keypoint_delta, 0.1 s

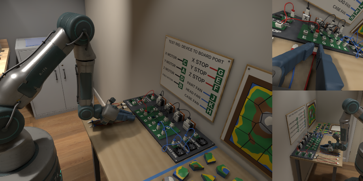R 7 600 771, 90 34 26, 32 -12 -94, 12. Base. Camera 628, 2 49 87, 100 -5 0

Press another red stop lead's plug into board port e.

R509497488514498448499501469 B500500500
